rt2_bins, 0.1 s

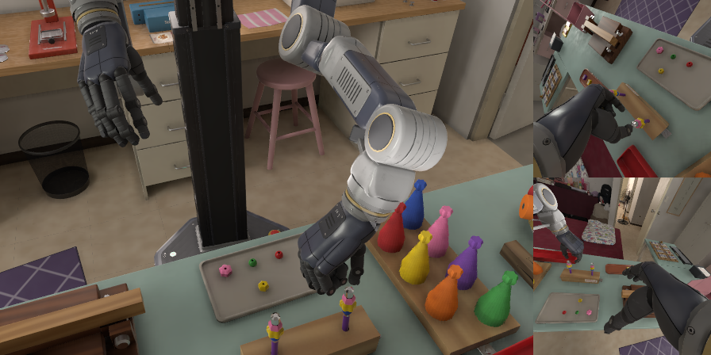R 389 -155 330, 21 36 -91, 96 -25 12, 96, tips 15 -12 123, 21 106 124, 4 106 125, -13 107 122, -28 104 102. L 633 66 168, 17 24 -96, 10 96 26, 17, tips 15 -25 125, 15 -69 125, 7 -44 74, -10 -40 66, -21 -39 59. Base. Camera 984 -130 684, -74 20 -64, 25 97 0

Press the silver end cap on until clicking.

0 128 128 128 128 128 128 0 128 128 128 128 128 128 128 128 128 128 128 128 128 128 128 123 129 137 124 122 127 156 128 135 128 128 121 128 128 128 128 128 128 128 128 128 128 128 128 128
